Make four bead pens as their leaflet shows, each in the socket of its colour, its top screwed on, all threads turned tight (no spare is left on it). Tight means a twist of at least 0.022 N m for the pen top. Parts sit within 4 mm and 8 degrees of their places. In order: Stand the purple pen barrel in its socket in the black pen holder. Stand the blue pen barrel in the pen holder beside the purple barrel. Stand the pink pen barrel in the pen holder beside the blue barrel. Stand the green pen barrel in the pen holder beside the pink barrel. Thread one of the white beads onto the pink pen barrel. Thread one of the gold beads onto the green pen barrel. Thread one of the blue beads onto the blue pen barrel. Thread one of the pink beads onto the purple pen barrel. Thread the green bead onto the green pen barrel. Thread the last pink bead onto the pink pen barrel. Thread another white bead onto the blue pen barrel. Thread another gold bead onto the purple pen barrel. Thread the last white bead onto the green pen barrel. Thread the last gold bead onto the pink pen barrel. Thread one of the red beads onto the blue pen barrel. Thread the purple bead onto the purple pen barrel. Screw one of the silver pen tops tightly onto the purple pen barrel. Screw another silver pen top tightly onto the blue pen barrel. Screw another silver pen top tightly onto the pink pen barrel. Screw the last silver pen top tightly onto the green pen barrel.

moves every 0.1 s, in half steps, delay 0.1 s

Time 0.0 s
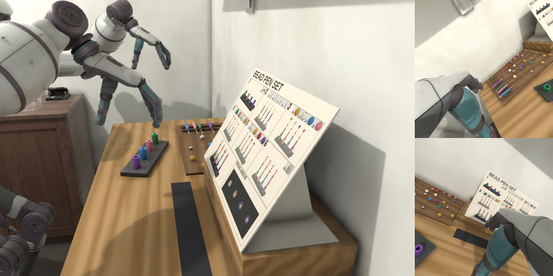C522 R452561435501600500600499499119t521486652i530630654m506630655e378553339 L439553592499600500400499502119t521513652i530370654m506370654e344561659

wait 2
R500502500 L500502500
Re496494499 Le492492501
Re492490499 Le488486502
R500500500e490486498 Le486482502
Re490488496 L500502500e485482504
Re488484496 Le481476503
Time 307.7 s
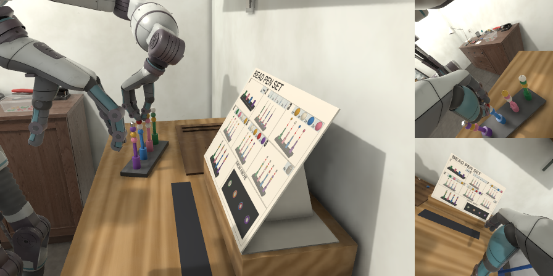C522 R446549373501600500600499499119t521486652i530630654m506630655e341475289 L445578493499600500595501470001t523452652i535424656m508438650e427490575

Lt498510501i499493498m501477504
Li499498499m500489502
Li500503500m500500501
hold
Lt500501500m500503500
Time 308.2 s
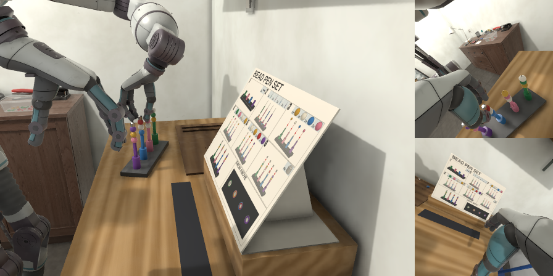C522 R446549373501600500600499499119t521486652i530630654m506630655e341475289 L445578493499600500595501470025t521463653i534418654m509418654e427490575

L500496500i500501500
L500470500
L506446503500496500500
L533456522500480500500
L558492542500460500500e483492528
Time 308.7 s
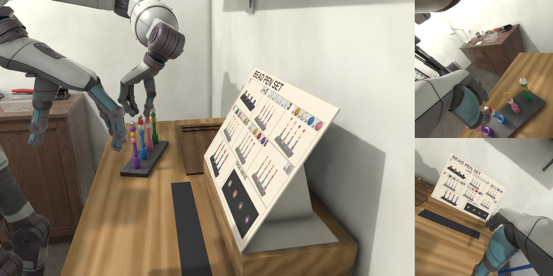C522 R446549373501600500600499499119t521486652i530630654m506630655e341475289 L446571494499600500596501472024t521464653i534420655m509419654e426486578

L578526557500448500500e481506529
L583544560500444500500e482516523
L583552560500442500500
L583550560500444498500
L583550560500444498500
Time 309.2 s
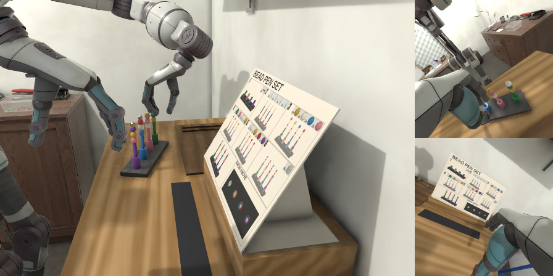C522 R446549373501600500600499499119t521486652i530630654m506630655e341475289 L467579508498600500598502520024t521464653i534420655m509419654e421491583

L582552558500444498500e491524503
L582552558500444498500e494522499
L584552558501444496500e495526493
L583552560501442496500e498530489
L584552558501444496500e501532482
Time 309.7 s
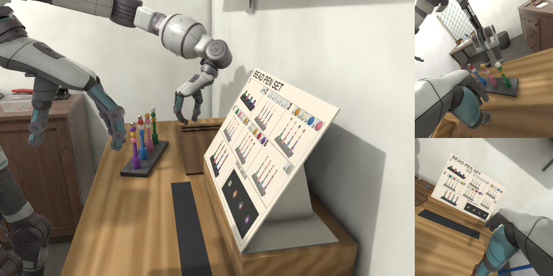C522 R446549373501600500600499499119t521486652i530630654m506630655e341475289 L488592523498600500576502565024t521464653i534420655m509419654e421498581

L582554558500444498500e506536475
L576556553501448496500e509536467
L554556539501462496500e507534467
L531554521501480496500e507532469
L511538506503492496500e503520482
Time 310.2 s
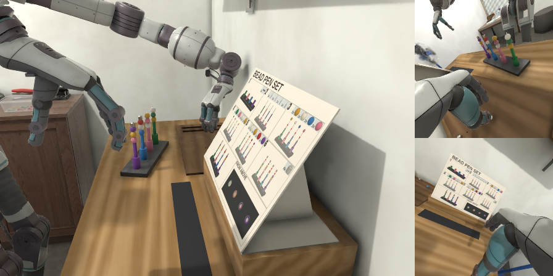C522 R446549373501600500600499499119t521486652i530630654m506630655e341475289 L507606536498600499542502591024t521464653i534420655m509419654e424508571

L502516500
hold
L496502499500500500500
hold
L502502498
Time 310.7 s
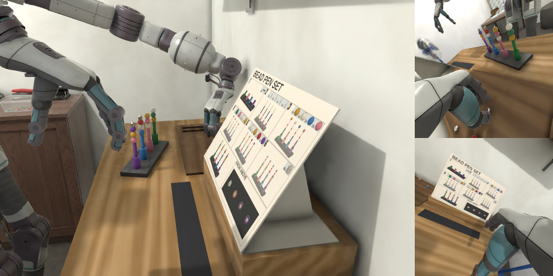C522 R446549373501600500600499499119t521486652i530630654m506630655e341475289 L507609536499600500540500592024t521464653i534420655m509419654e423509571

L504514499
L505528497
L505532497
L502526498500500498500
L502516500
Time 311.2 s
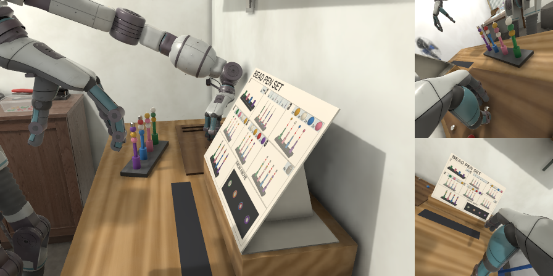C522 R446549373501600500600499499119t521486652i530630654m506630655e341475289 L508614536499600500540501592024t521464653i534420655m509419654e425512565

hold
hold
hold
Lt500499500i500501500m500502500
Lt500495500i500505500m500505500
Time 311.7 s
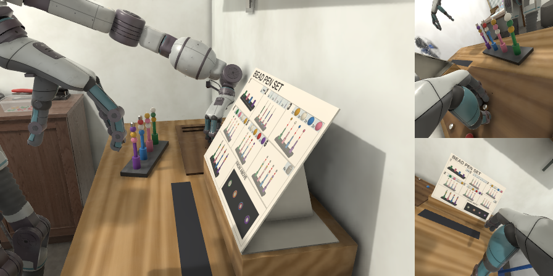C522 R446549373501600500600499499119t521486652i530630654m506630655e341475289 L508615536500600500540500592023t521464653i534420655m509420654e425512565

hold
Lt500495500i500505500m500505500
L498504498t500494500i500505500m500505500
Lt500493499i500505500m500505500
Lt500492499i500505500m500505500
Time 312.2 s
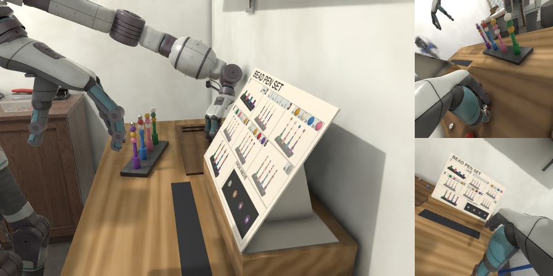C522 R446549373501600500600499499119t521486652i530630654m506630655e341475289 L508615536500600500540500592011t521460654i534428655m509428655e425512566

Lt500492499i500505500m500505500
Li500506500m500505500
Lt500497499i499501499m500501499
Lt501494498i499502499m499502499
Lt501490497i499503498m499503498
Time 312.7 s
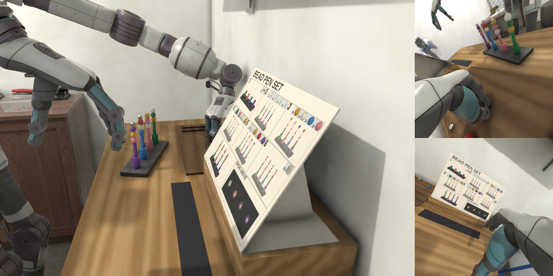C522 R446549373501600500600499499119t521486652i530630654m506630655e341475289 L508615536500600500540500592004t521456654i534432655m509432654e425512566

Lt501489496
Lt501489497i499505498m500504498
Lt501491497
Lm500504498
Lt500491498
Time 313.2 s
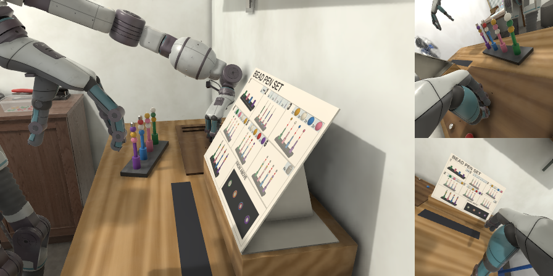C522 R446549373501600500600499499119t521486652i530630654m506630655e341475289 L508615536500600500540500592001t522454653i534432654m509432654e425513565

L498498500
L498472498500498500500
L496446497500492500500
L483434493500474500500e463454591
L462444488498456502500e438454616
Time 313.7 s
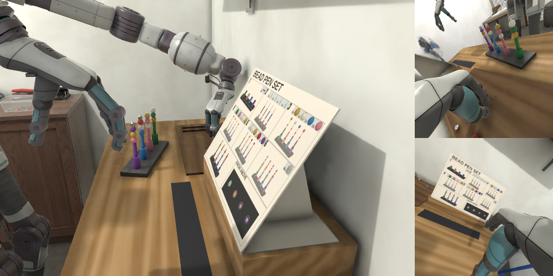C522 R446549372501600500600499499119t521486652i530630654m506630655e341475289 L507606535500600501533499594001t522454653i534432654m509432654e421507576

L448456483498442502500e421460621
L447462479498436500500e417462610
L445468477496434499500e419460596
L445472477496434499500e426456583
L451472480496438499500e436454567
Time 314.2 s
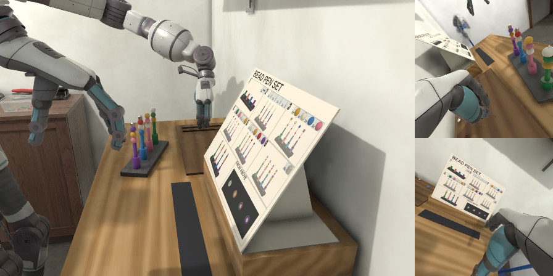C522 R446549373501600500600499499119t521486652i530630654m506630655e341475289 L493597530499600501477498597001t522454653i534432654m509433654e402495603

L455472480496444499500
L458476483498448500500
L462482484498454500500
L466482484498460500500
L468482485498462500500
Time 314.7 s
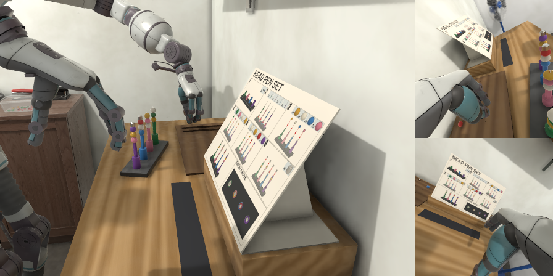C522 R446549373501600500600499499119t521486652i530630654m506630655e341475289 L483591526499600500437499578001t522454653i534432654m509433654e392484612

L470482485498462500500
L468482487500462500500
L468484487500460500500
L466480484500456500500t499492497
L459478481500446500500
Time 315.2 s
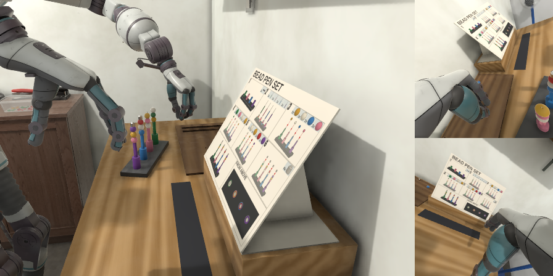C522 R446549373501600500600499499119t521486652i530630654m506630655e341475289 L474586522499600500414499550001t522454653i534432654m509432654e385486617

L453472480500438500500
L449470477500436500500
L449470475502434498500
L449472475502434500500e528524478
L449472475502434500500e541524470
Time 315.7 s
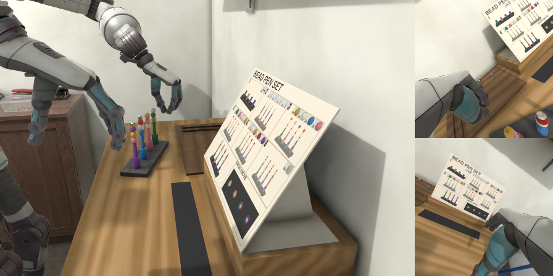C522 R446549373501600500600499499119t521486652i530630654m506630655e341475289 L461578516500600498400500495001t521454653i534433654m509433654e384493616

L449470477504434503500e551528462
L445474475504434503500e556534455
L449476475504436503500e559536449
L457486479504446503500e553536450
L470512487503464505500e537534461
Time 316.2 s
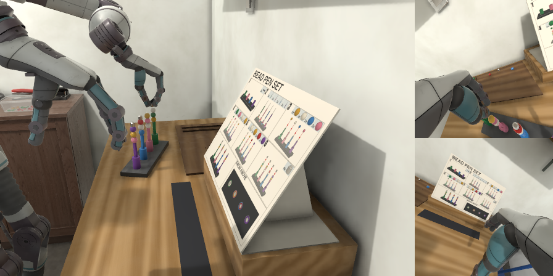C522 R446549373501600500600499499119t521486652i530630654m506630655e341475289 L449571511501600498418500442001t521454653i534433654m509433654e395501606

L485524493503482505500
L494520499t498493498i499503499m500503499
L498508500t498494498m500502499
hold
Lm500503499
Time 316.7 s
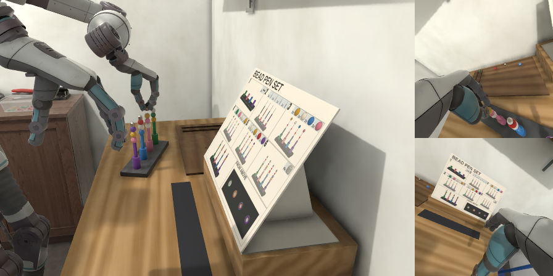C522 R446549373501600500600499499119t521486652i530630654m506630655e341475289 L447574510499600500423499436001t520454653i534433654m509432654e398504603

L500502500
L500506502
L498510502
L498512502
L500510500
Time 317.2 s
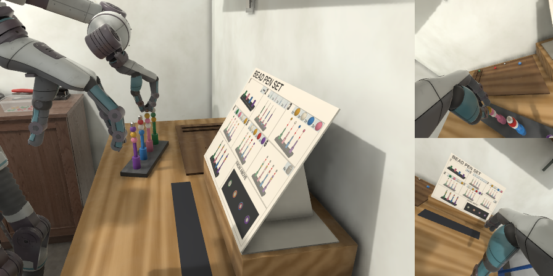C522 R446549373501600500600499499119t521486652i530630654m506630655e341475289 L447576510499600500423499436001t520454653i534432654m509432655e397505603

L500506500
hold
Lt500493498m500504498
Lt501492498i499504499m500505498
L500502500500510500500t501490497i499505498m499506497
L500502500500534500500
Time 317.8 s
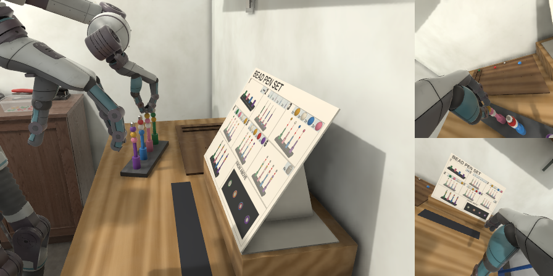C522 R446549373501600500600499499119t521486652i530630654m506630655e341475289 L447577510499600500422499438001t520454653i534433654m509432654e397505603

L500502502500560500500e458460546
L497502504500578500500t501489497
L497502504498588500500m500505498
L498502502496590499500e424444558
L497502504496590499500
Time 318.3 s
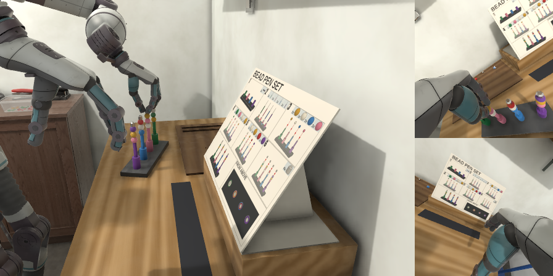C522 R446549373501600500600499499119t521486652i530630654m506630655e341475289 L446577510499600502400499500000t521453653i534433654m509433654e383493616

L499502504496586499500
L499502504496582501500
L502502502498574502500e481458517
L502502502496566501500
L502502502496562501500
